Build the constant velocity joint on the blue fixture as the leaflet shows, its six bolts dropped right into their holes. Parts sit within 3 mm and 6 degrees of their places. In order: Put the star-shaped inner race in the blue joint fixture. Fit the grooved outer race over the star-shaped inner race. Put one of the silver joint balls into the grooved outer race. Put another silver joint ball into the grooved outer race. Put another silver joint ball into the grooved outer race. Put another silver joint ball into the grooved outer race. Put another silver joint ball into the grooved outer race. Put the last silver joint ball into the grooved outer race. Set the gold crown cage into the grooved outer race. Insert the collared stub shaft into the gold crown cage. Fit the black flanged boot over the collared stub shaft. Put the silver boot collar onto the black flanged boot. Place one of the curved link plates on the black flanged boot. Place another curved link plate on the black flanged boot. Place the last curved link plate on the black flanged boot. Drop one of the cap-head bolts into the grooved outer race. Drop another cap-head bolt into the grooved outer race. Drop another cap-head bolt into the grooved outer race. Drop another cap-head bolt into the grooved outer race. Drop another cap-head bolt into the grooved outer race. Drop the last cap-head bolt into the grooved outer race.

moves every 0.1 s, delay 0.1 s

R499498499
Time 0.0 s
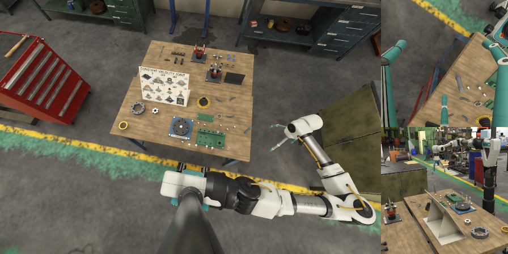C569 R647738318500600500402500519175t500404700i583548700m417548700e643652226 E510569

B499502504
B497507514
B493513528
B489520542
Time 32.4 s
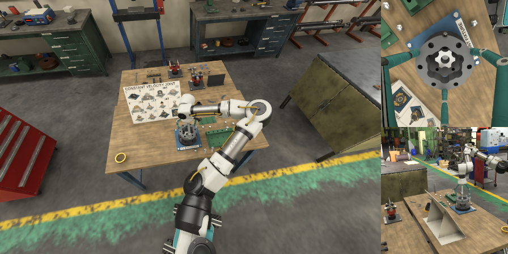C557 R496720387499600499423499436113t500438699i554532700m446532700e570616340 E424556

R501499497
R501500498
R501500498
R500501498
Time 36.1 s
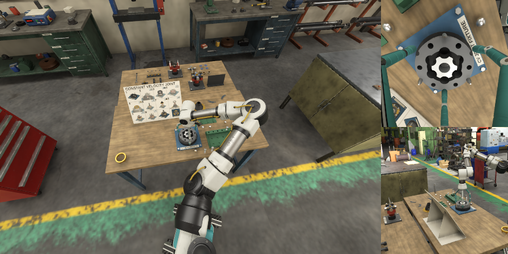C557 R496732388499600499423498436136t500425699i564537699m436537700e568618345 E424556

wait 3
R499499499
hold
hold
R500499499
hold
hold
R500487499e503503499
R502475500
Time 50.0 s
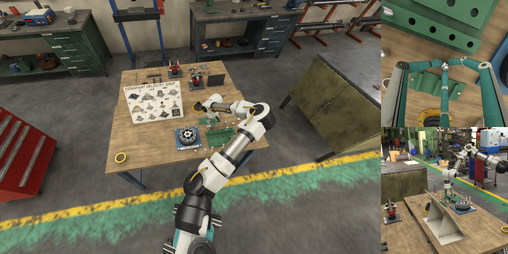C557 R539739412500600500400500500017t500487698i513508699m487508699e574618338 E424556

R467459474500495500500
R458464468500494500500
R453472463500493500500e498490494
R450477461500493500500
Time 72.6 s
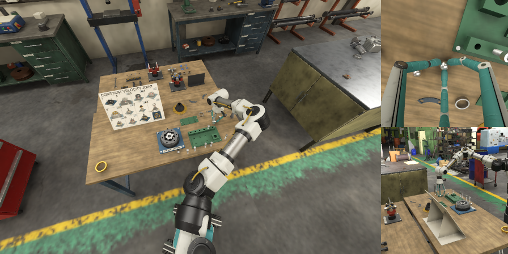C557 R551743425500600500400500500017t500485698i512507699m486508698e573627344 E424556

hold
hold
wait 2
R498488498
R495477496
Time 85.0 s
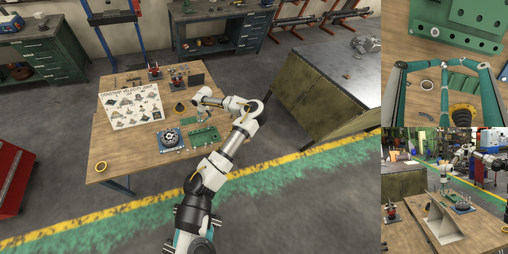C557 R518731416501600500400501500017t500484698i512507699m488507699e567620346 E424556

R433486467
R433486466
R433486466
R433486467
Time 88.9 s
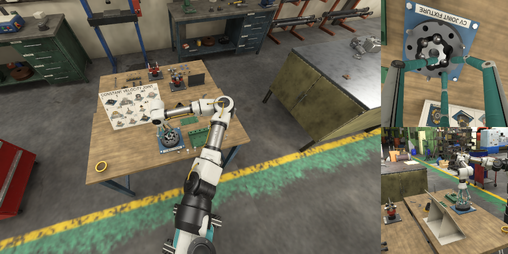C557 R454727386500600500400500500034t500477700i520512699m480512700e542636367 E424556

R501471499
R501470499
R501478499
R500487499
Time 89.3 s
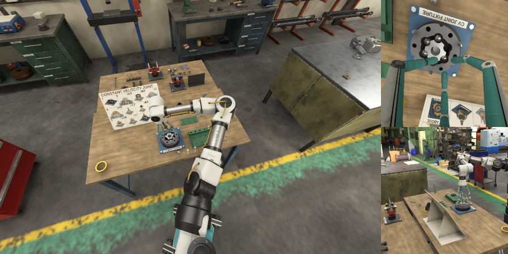C557 R454719386500600500400500500034t500477700i520512699m480512700e543634366 E424556

hold
hold
hold
B501501500
B505506500
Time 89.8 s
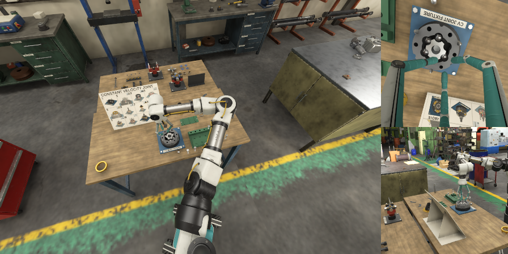C557 R454718386500600500400500500034t500477700i520512699m480512700e543634366 E424556

B513517499
B523530499
B530540499
B534545498
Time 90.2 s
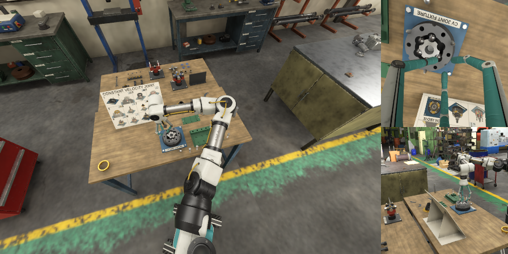C557 R452718383500600499400500500034t500477700i520512699m480512700e539634360 E424556

B535546498
B533542499
B527533499
B519522499
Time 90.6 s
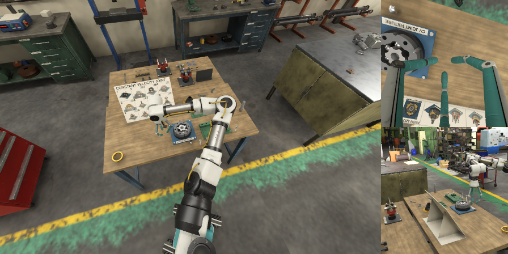C556 R454717386500600500400500500034t500477700i520512699m480512700e543635366 E424556

B510510500
hold
hold
hold
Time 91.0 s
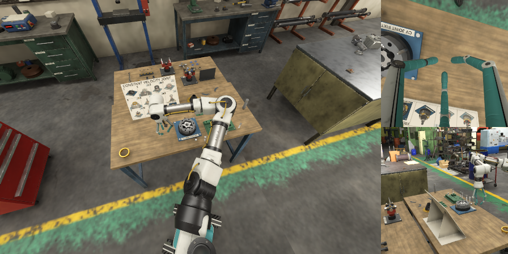C556 R454718389500600500400500500034t500477700i520512699m480512700e544635369 E424556

hold
R499496494
hold
hold
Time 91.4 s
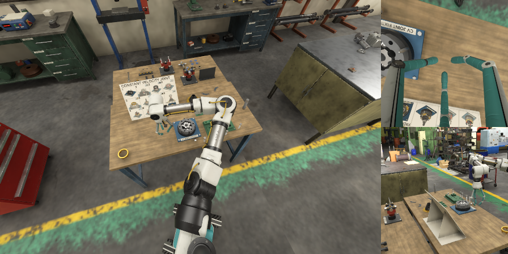C557 R454718386500600500400500500034t500477700i520512699m480512700e543634366 E424556

hold
hold
R510501498500497500500
R521504498500494500500
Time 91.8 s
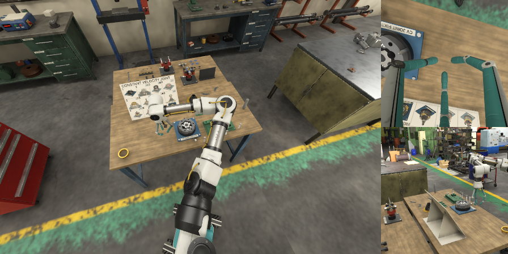C557 R454718386500600500400500500034t500477700i520512699m480512700e544634366 E424556

R536507497500488500500
R548510497500484500500
R557512496500481500500
R562513495500479500500
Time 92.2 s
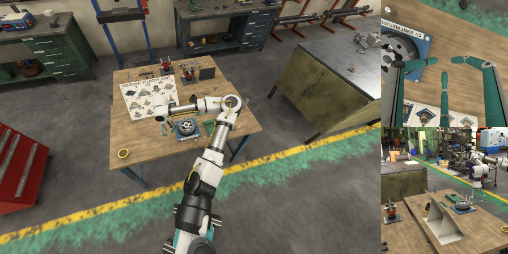C557 R465721386500600500401500486034t500477700i520512699m480512700e553625359 E424556

R564514495500478500500
R565515495500477500500
R565515495500477500500e536486465
R565515495500477500500
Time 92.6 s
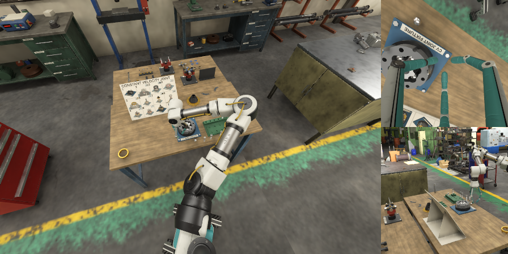C557 R485726384500600500407500463034t500477700i520512699m480512700e565617347 E424556

R562515495500478500500
R557516496500480500500
R545518496500484500500
R531518497500489500500
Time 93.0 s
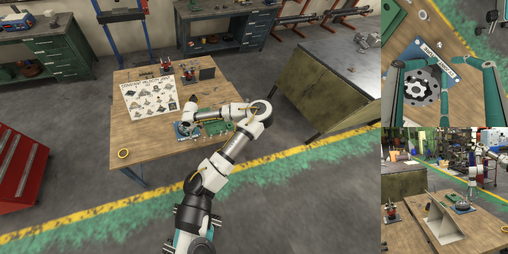C556 R504731383499600500419499442034t500477700i520512699m480512700e573615337 E424556

R517513498500493499500
hold
hold
hold
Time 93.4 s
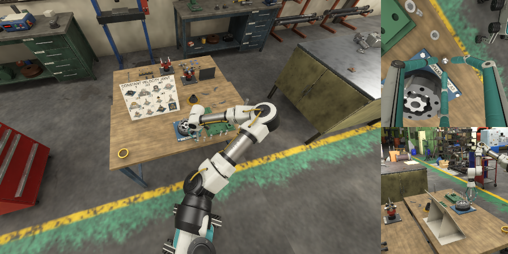C557 R510735383500600500424500435034t500477700i520512699m480512700e574615336 E424556

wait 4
R499499499
hold
hold
hold
R499507498
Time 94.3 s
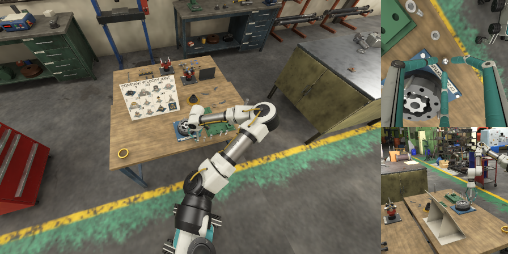C556 R510736383500600500424500435034t500477700i520512699m480512700e574615336 E424556

R498515497
R498520497500501501500
R499519498e497510510
R500513499e498509508
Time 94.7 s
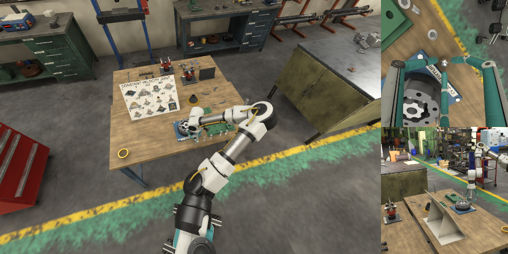C557 R510741382500600499423499436034t500477700i520512699m480512700e573616338 E424556

R500507499501500500500
hold
Rt500503500i499499501m502498500
Rt500506500i494496501m504497500
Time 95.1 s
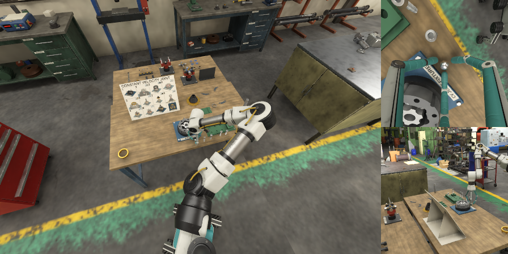C557 R510743382500600500423500436033t500478700i520512699m480511700e573617339 E424556

Rt500506500i496498500m504497500
Rt500506500i495497500m505498500
Ri496498500m505498500
Rt500504498i494496498m505497498
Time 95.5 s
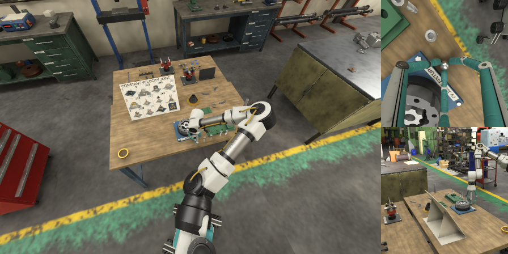C557 R510743382500600500423500436020t500485700i515508700m485509700e573617339 E424556

Rt500509496i487493495m511493495
Rt500513495i483491493m516491493
Rt500513496i482490493m517491494
Rt500513496i482489492m518490493
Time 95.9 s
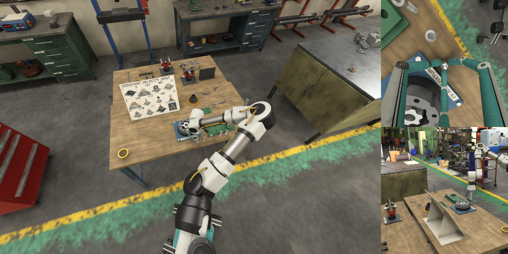C557 R510743382500600500423500436017t500487698i513508699m486508699e573617339 E424556

Ri481489492
hold
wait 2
R499490499
R498479500
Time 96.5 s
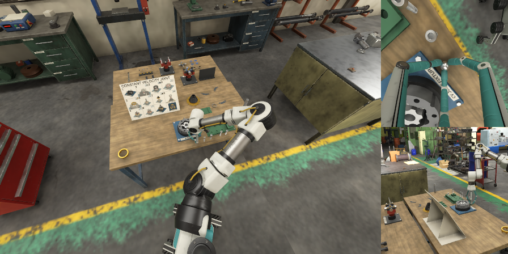C557 R510743382500600500423500436017t500487698i513508699m486508699e573617339 E424556

R496465503
R491456507
R482454515
R473459524e490507516
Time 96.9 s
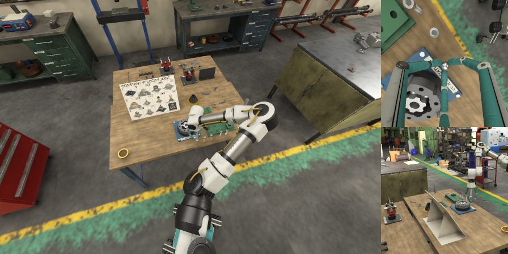C556 R508733384500600501423500436017t500487698i513508699m486508699e573614336 E424556

R464471532
R458483537
R458494537
R461502534
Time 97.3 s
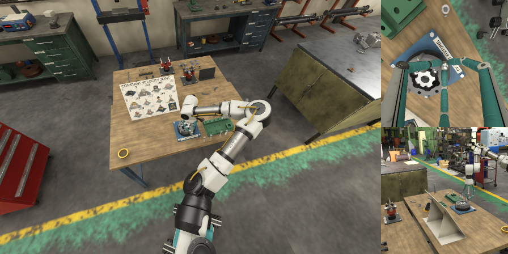C556 R497724395500600500423500436017t500487698i513508699m486508699e566619346 E424556

R471508525500500500500
R482512515
R491510507
hold
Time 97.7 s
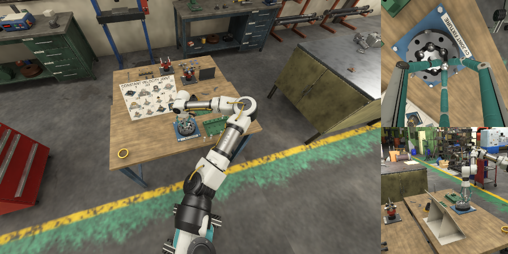C557 R488727402500600499423500436017t500487698i513508699m486508699e560623353 E424556

hold
hold
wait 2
Rt500512496m519491492
R501498498
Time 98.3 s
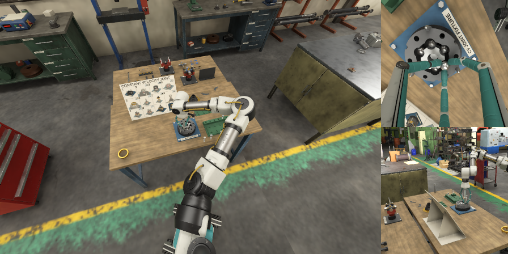C557 R487728403500600500423500436017t500487698i513508699m486508699e560624354 E424556

hold
hold
Rt500506498i490494496m509495497
R501499499t500501500i499500500m500500501
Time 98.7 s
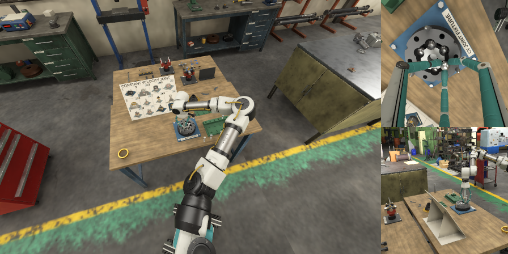C557 R487728403500600500423500436017t500487698i513508699m487508699e560624354 E424556

Rt500499500i501501500m499500500
Rt500498500i501501500m499501500
Rt500498500i502500500m499501499
Rt500498500i502501500m498501500
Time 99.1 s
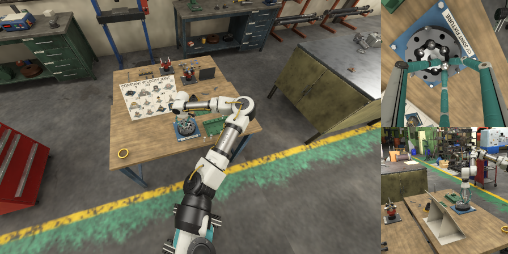C557 R488728403500600500423500436022t500484699i515509700m485509699e560624354 E424556

Rt500494500i505503500m496502500
hold
Rt500495501
Rm499501500
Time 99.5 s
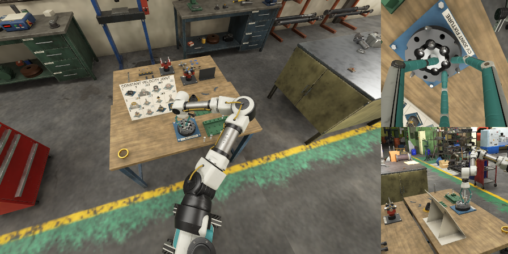C557 R488728403500600500423500436033t500477699i520512700m481511699e560624354 E424556

hold
Rm499500500
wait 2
R499487498
R495477496t500497500i502501500m498502500
R482468490t500492500i507504500m493504500
R467468483t500487500i511507500m489507500
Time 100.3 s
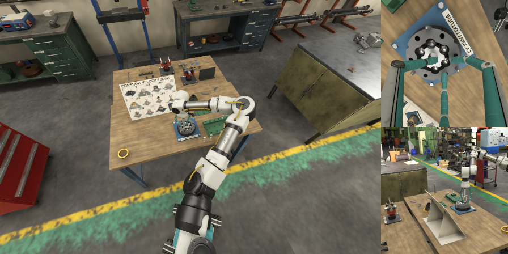C557 R487724403500600500423500436038t500475700i522512700m478513699e560623353 E424556

R452478476t500485500i514508500m486508500
R442489472t500484500i515508500m485508500
R437499470t500484500i515508500m485509500
R434505469m490506500
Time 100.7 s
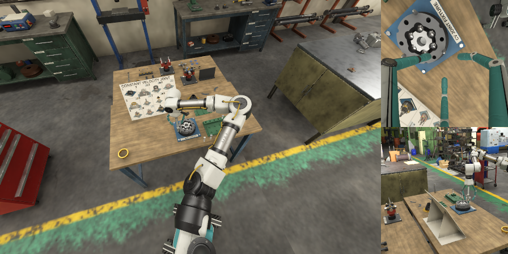C557 R471718396500600500423500436078t500454700i539522700m461522699e552627360 E424556

R434508468
R434509468
R434509468
R435509468
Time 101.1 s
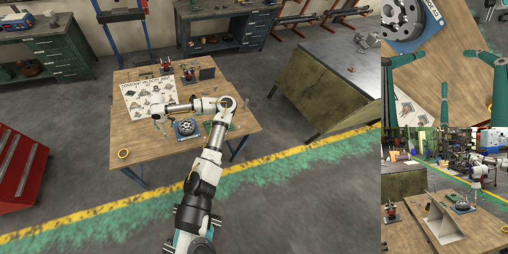C557 R450721387501600500423500436094t500447700i546526700m454527699e538641370 E424556

R434509468
R435509468
R434508468e430570504
R434508468e427560497
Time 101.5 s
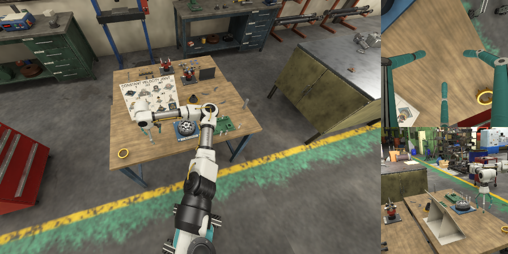C557 R429724377500600500423500436094t500447700i546526700m454527699e517665374 E424556

R434508467e425550491
R434508467e429534488
R434509467e431520486
R435508468e435511484
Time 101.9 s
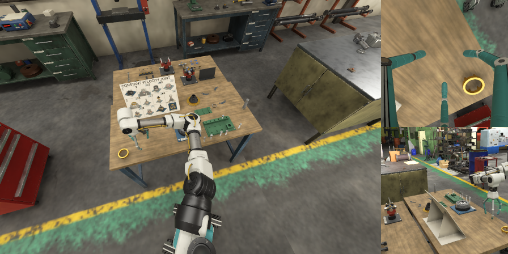C557 R408727367501600499423500436094t500447700i546526700m454527699e494678371 E424556

R436509468e438507482
R440510470e445500482
R452513476e457500484
R467514483
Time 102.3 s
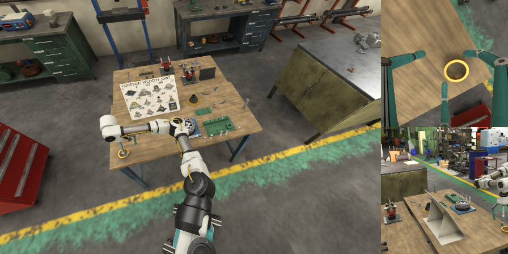C557 R388731358501600499423500436094t500447700i546526700m454527699e475679366 E424556

R482512490
hold
hold
hold
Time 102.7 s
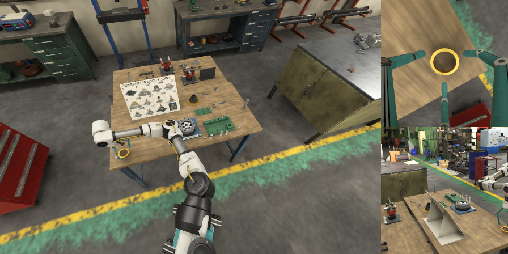C556 R381735355500600500423500436094t500447700i546526700m454527699e471680364 E424556

hold
R501504499
R501510500
R501514500
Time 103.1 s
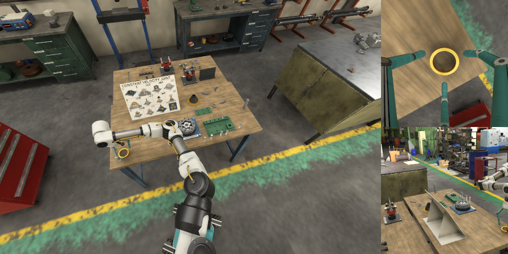C556 R381736355500600500423500436094t500447700i546526700m454527699e471680364 E424556

R501513499
R501508499
hold
hold
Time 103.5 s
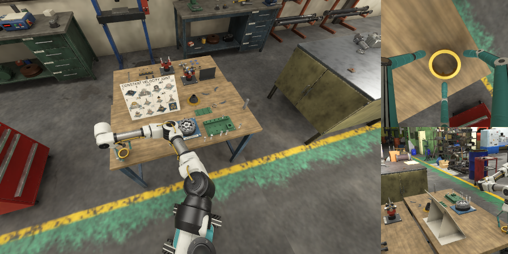C556 R381740355500600500423500436094t500447700i546526700m454527699e472682364 E424556

Rt500503500i498499500m502498500
Rt500508500i493496500m507496500
Rt500512500i490494500m510494500
Rt500510500i490495500m510495500
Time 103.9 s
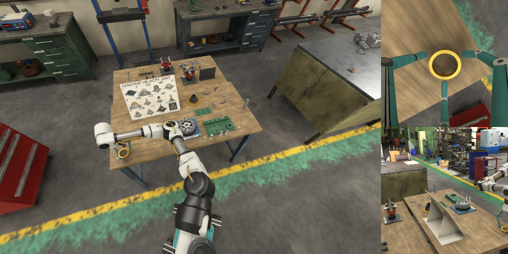C556 R381740355500600500423500436079t500455700i540523700m460523699e472682364 E424556

Rt500510498i487493498m513493498
Rt500524494i470483492m530483492
Rt500520495i473485493m527484493
Rt500517497i476486495m524486495
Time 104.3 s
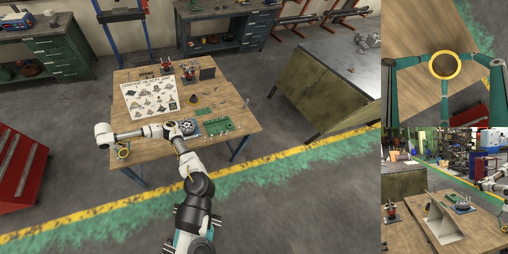C557 R381740355500600500423500436067t500462698i535521699m465521699e472682364 E424556

Rt500514498i479488496m521487496
Rt500512498i481489496m520488496
Rt500512498i482490496m518489496
Rt500511499i483490497m517490497
Ri484490497m517491497
hold
Rt500511498i484491497
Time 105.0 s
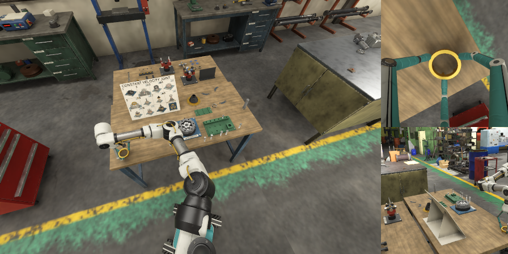C557 R381740355500600500423500436068t500461699i535520699m464521699e472682364 E424556

hold
Rt500510498i485492497m515491497
R504494500
R510487503
R522481509500501500500t500511498i484491497m517491497
R537479516500503500500t500512498i483491496m518491496
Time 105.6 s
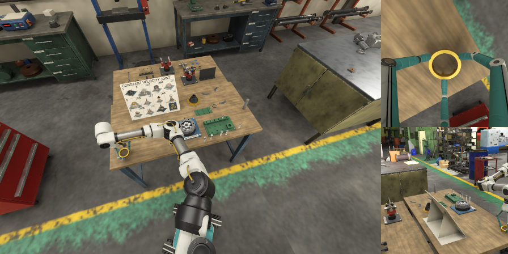C556 R384737357500600500423500436068t500461699i535520699m464520699e474681365 E424556

R550480522500504500500
R559481527500504500500
R563481529500504500500m517490497
R564483529500504500500
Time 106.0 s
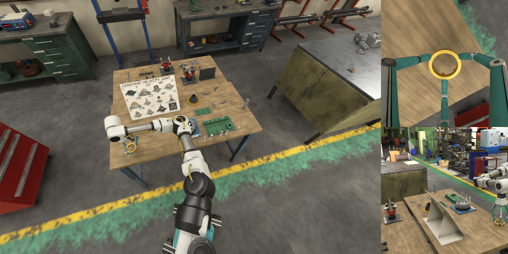C557 R400732365499600500421500439068t500461699i535520699m465521699e491675372 E424556

R564483529500504499500
R564483529500505499500
R565483529500505499500
R564483529500505500500
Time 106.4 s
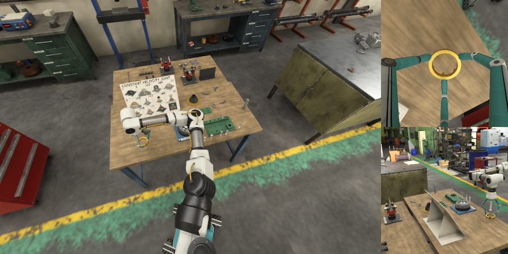C557 R421727374500600500417500444068t500461699i535520699m464520699e513665375 E424556

R564483529500504500500
R564483529500504499500
R564483529500504499500
R565483528499504499500e555460482
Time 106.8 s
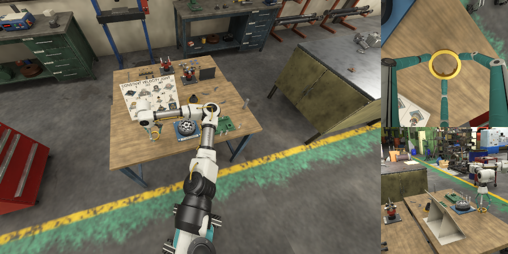C557 R441723384500600500415500447068t500461699i535520699m464520699e533651372 E424556

R565483529500505500500e552464479
R565482529500505500500
R564483529500505500500
R564483529500504499500
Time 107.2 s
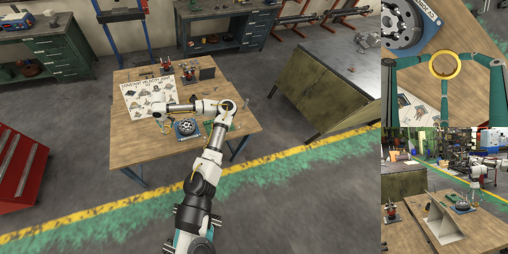C557 R461718393500600500412500452068t500461699i535520699m464520699e549639364 E424556

R564485529500504499500
R565487530500504499500
R562496528500505500500
R556508525500504500500
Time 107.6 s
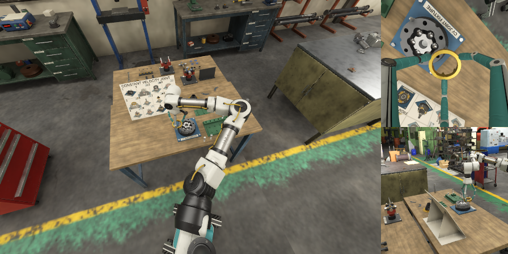C557 R482714403500600499410500456068t500461699i535520699m464520699e561631356 E424556

R543520519501504499500t500511499i484491497m518491497
R528526512e507503496
R514523505
R506514501
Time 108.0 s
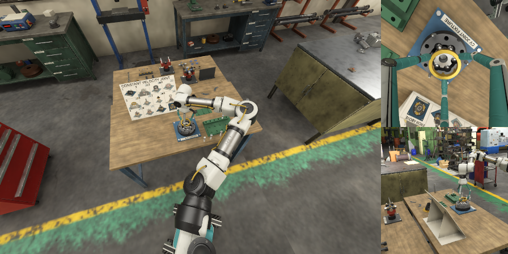C557 R493722408501600500409501459068t500461699i535520699m464520699e565630353 E424556

R502505499500500500500t500510498i485492497m516492497
hold
Ri486493497m515493497
Rm516492497
Ri484492497m517491497
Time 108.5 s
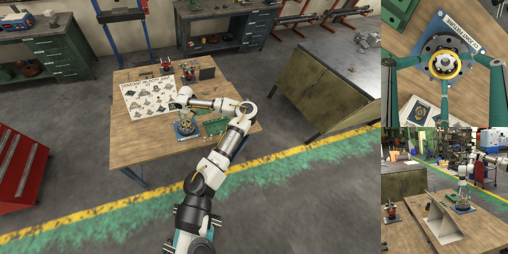C557 R493724408501600500409501459068t500461699i536520699m465521699e565631353 E424556

R500500498500500501500
R500502498501501501500
R500503498
R500503498
R500504499
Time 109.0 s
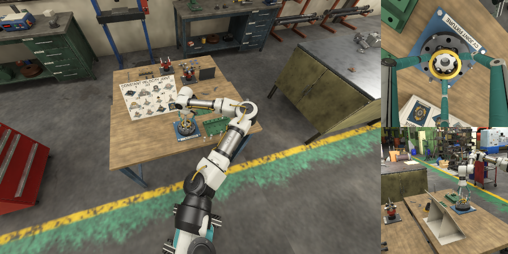C557 R493725408500600500408500460068t500461699i536520699m465521699e565631353 E424556

R500504499
R500505499
R500504498
R500504498
